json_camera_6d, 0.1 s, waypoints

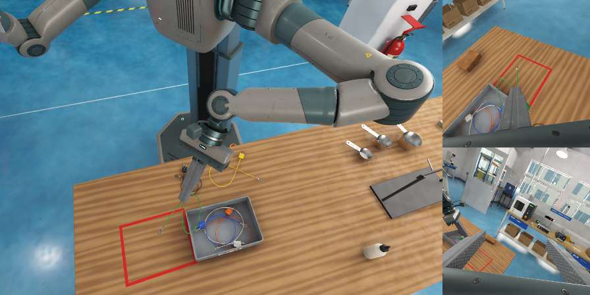R -485 -203 452, 56 78 -29, -73 30 -61, 128. L -94 125 648, -40 86 32, -85 -48 23, 0. Camera 780, 6 -53 -85
{"right": {"position": [-0.485, -0.203, 0.452], "rotation": [0.391, -0.553, -0.736, -0.729, 0.301, -0.614], "gripper": 0.128}, "left": {"position": [-0.094, 0.125, 0.648], "rotation": [-0.349, 0.175, -0.921, -0.848, -0.478, 0.231], "gripper": 0.000}}

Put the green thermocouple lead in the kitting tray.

{"right": {"position": [-0.485, -0.203, 0.452], "rotation": [0.391, -0.553, -0.736, -0.730, 0.300, -0.614], "gripper": 0.128}, "left": {"position": [0.026, 0.155, 0.639], "rotation": [-0.575, -0.019, -0.818, -0.549, -0.732, 0.403], "gripper": 0.000}}
